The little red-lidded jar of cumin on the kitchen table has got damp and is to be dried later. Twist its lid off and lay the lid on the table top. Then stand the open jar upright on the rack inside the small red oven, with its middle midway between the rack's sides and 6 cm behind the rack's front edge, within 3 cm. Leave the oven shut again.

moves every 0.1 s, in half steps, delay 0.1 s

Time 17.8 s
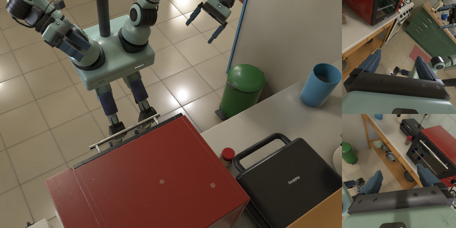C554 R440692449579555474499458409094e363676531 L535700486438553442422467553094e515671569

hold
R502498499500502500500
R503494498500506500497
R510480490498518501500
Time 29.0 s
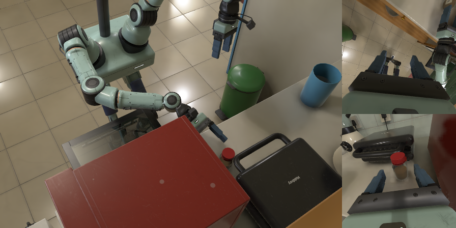C554 R555752394570524433431500428078e441741450 L559719481495596474437476426066e519674557

R542524459
R534520466
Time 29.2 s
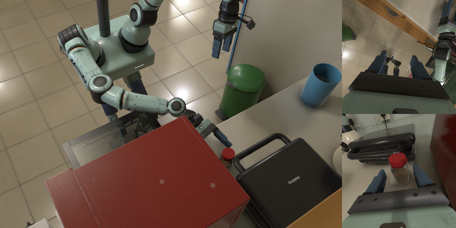C554 R560754390570525433431500428074e448743454 L559719481495596474437476426066e519674557

R523514477
R513508487
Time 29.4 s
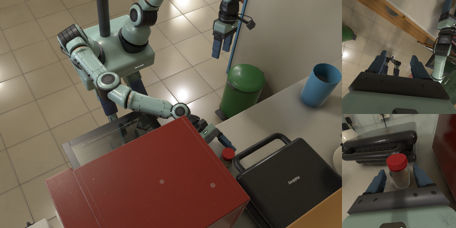C554 R563756387570525433431500428074e454743458 L559719481495596474437476426066e519674557

hold
R502500499
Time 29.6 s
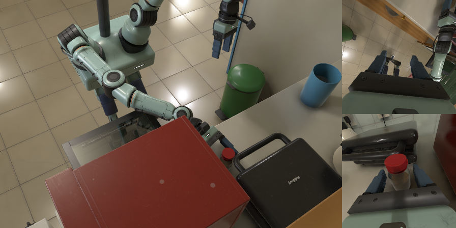C554 R565757385570524433431500428074e458744461 L559719481495596474437476426066e519674557

hold
R500500500500500500460
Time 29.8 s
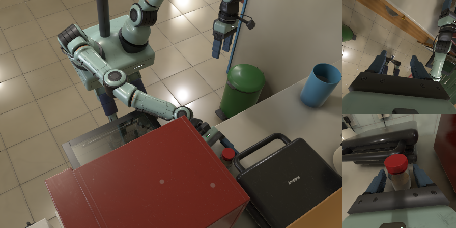C554 R565757385570524433431500428074e459744461 L559719481495596474437476426066e519674557

R500500500500500500460
R500500500500500500460
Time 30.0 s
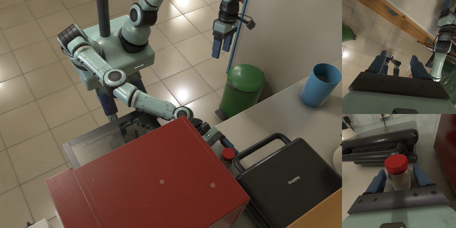C554 R565757385570524433431500428062e459744462 L559719481495596474437476426066e519674557

R500500500500500500490
R500500500500500500490
R500500500500500500490
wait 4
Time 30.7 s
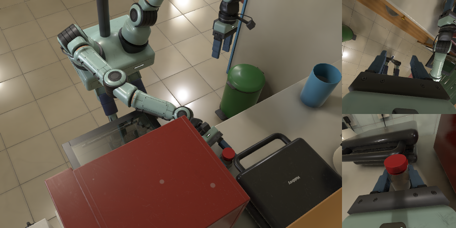C554 R565757385570524433431500428050e459744462 L559719481495596474437476426066e519674557

R498498501
R497494505
R490484516
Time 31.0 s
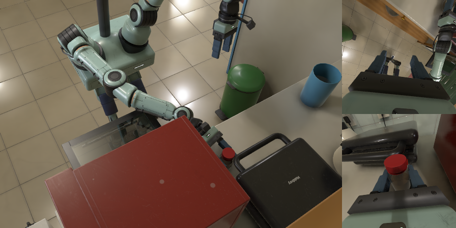C554 R565757385570524433431500428050e458744461 L559719481495596474437476426066e519674557

R482474529
R471468548500498500500e430490453
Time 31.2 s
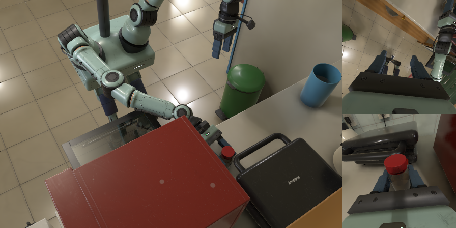C554 R564756387570525433431500428050e456743460 L559719481495596474437476426066e519674557

R465468566500496500500
R459474583499492498500 L496502498
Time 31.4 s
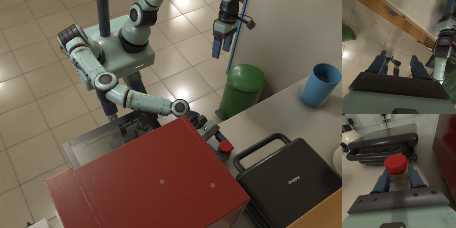C554 R560752393570525433431500427050e447742453 L559719481495596474437476426066e519674557

R457484597500488500500 L492504493503500500500
R456492609500486500500 L479508483506500498500
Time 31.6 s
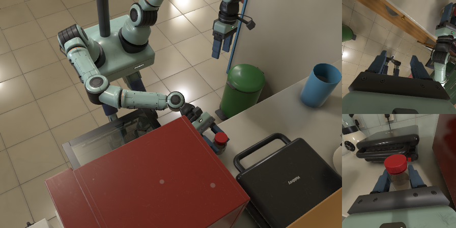C554 R557751399572524435433500426050e443741451 L559719481495596474438476426066e519674557

R455496611500486500500 L467512470510500497500
R455500614500486500500e441502480 L450518455513500497500
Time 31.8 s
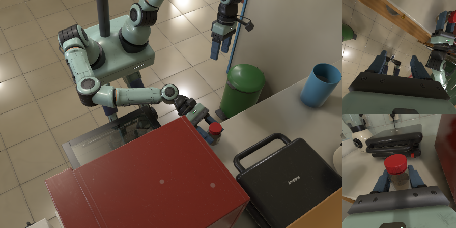C554 R553750409575524438436500423050e436741448 L557720479495597476437478425066e519674556

R454500613500486500500e449502484 L441524447516500498500
R455500614500484500500e455502487 L434526442518500496500
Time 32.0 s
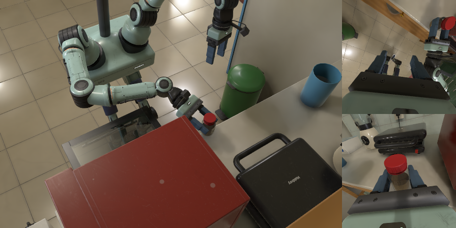C554 R548750422578524442440500420050e428741445 L550723473496598482437483424066e519676550

R454498613500484500500e459498489 L433526441518500496500
R454498613501486502500 L433526441519500495500
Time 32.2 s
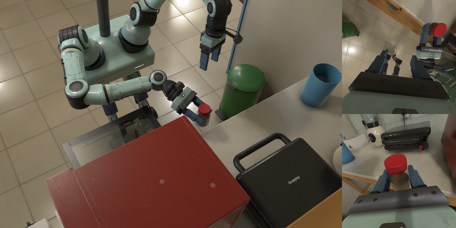C554 R544750432581524446444500417050e424741444 L544725468497599487437488423066e518677545

R457498610501486502500 L434526442518500496500
R461500599500488500500 L439522449516500498500
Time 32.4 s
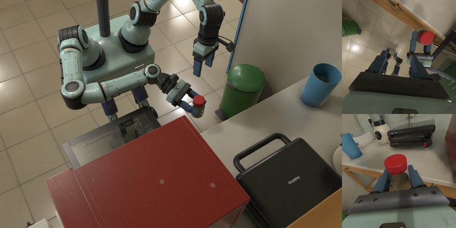C554 R541750440582524449447500415050e423740444 L540727464499600492437493423066e518678541

R467502582500490500500 L451518457513500497500
R478500556500492500500 L468512472509500498500
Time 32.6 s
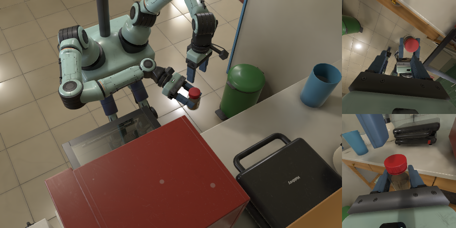C554 R537750449584524452450500413050e421740444 L534729459499600497437497423066e516681535

R490498533 L482508484
hold
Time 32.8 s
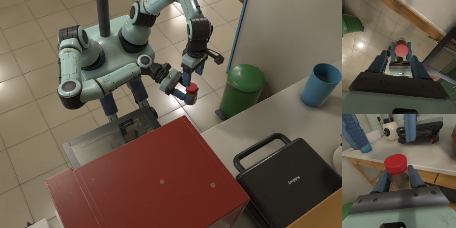C554 R535750454585524454452500412050e420740444 L532730457500600499437500422066e515683530

R499500506 L498500497500500500500
hold
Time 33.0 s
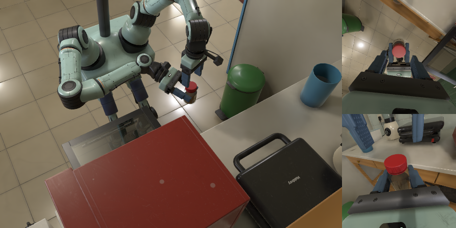C554 R535750455585524454453500412050e420739444 L531730457500600500437500422066e515683529

L500500500
hold
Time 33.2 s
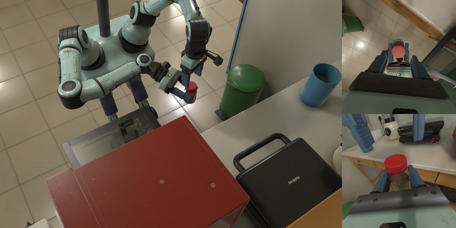C554 R535750455585524454453500412050e420739444 L531730456500600500437500422066e515683529

hold
L500504500
L500510500500500500494
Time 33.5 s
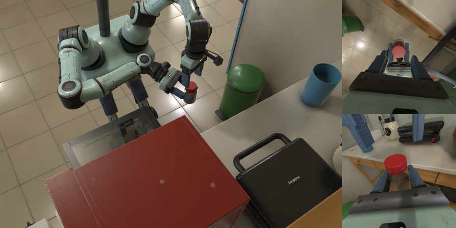C554 R535750455585524454453500412050e420739444 L531730456500600500437500422066e515683529

L500524500
L500536500
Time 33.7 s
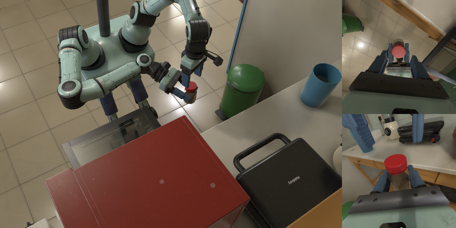C554 R535750455585524454453500412050e420739444 L531731456500600500437500422060e515683529

L500544500
L500544500
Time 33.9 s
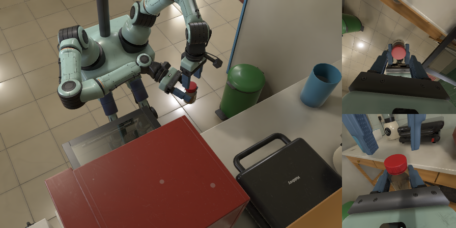C554 R535750455585524454453500412050e420739444 L531734456500600500437500422060e515683529

L501534502
L500520500
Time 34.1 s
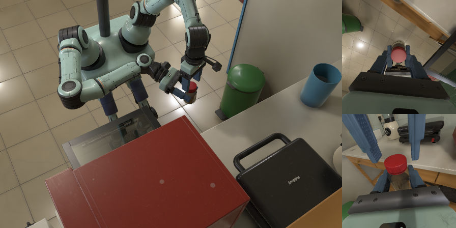C554 R535750455585524454453500412050e420739444 L531738456500600500437500422060e516683530

L500508500
hold
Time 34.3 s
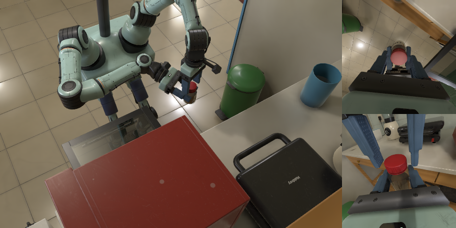C554 R535750455585524454453500412050e420739444 L531740456500600500437500422060e516683530

hold
L500500500500500500460
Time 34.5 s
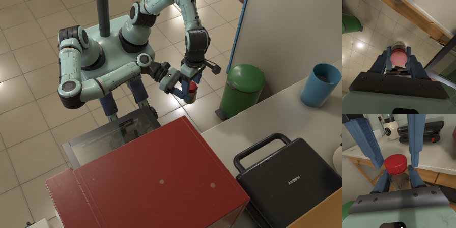C554 R535750455585524454453500412050e420739444 L531741456500600500437500422060e516683530

L500500500500500500460
L500500500500500500460
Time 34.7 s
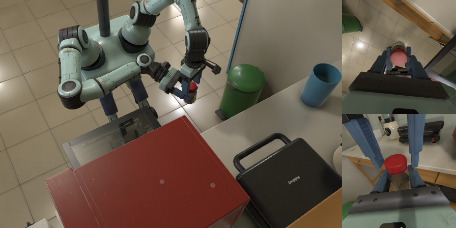C554 R535750455585524454453500412050e420739444 L531741456500600500437500422044e516683530

L500500500500500500490
L500500500500500500490
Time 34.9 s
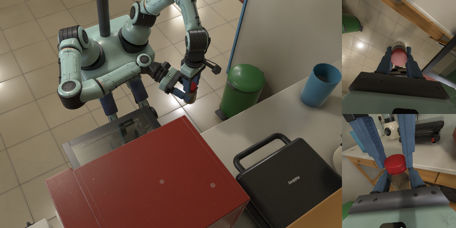C554 R535750455585524454453500412050e420739444 L531741456500600500437500422043e516683530

L500500500500500500490
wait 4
L500500500500486500500
L500500500500470500500
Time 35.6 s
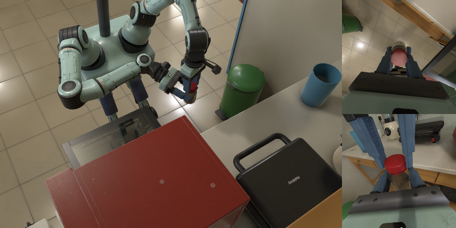C554 R535750455585524454453500412050e420739444 L531741456500600500437500422043e516683530

L499498498500442500500
L499498498500418500500
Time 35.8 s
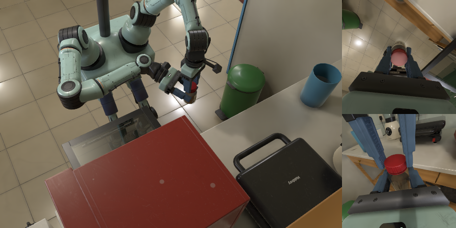C554 R535750455586524455454500411050e419739444 L531740457500600500450500414043e516683530

L499500498500394500500
L500500500500378500500
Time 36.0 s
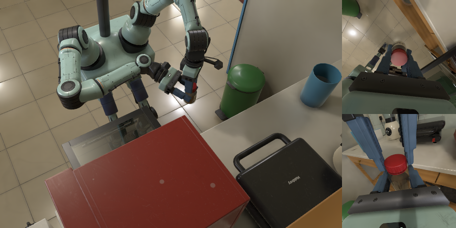C554 R535750455586524455454500411050e419739444 L531740456500600500469500405043e515683530

L500500500500370500500
L500498500500366500500
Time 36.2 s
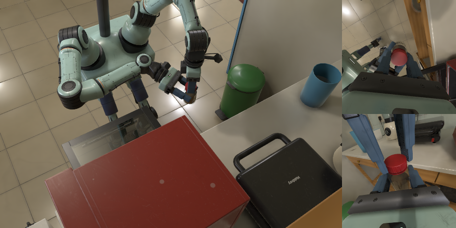C554 R535750455586524454453500412050e420739444 L531740456500600500508500400043e514682529

L500498500500366500500e481494495
L500498500500366500500
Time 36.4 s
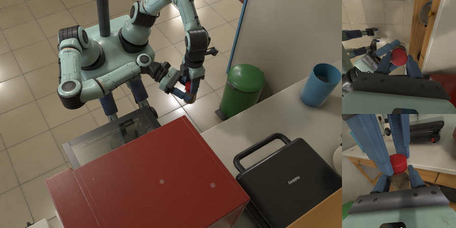C554 R535750455586524454453500412050e420739444 L531740456500600500548500412043e513682529

L500498500500366500500
L500498500500366500500
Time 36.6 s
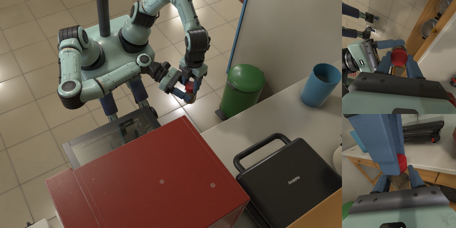C554 R535750455586524454453500412050e420739444 L531740456500600500579500439043e511681529

L500500500500366500500
L500500500500366500500
